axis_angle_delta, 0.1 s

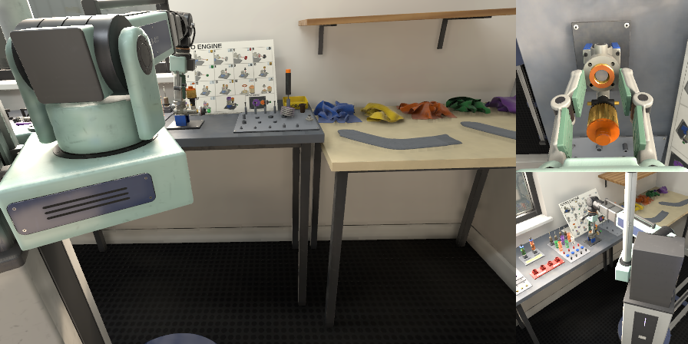R 291 524 959, -14 7 -99, 48 88 0, 36. Base. Camera 68 -543 1161, 39 81 -44, 89 -45 -5

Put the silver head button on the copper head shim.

position: 0.0 0.0 0.7
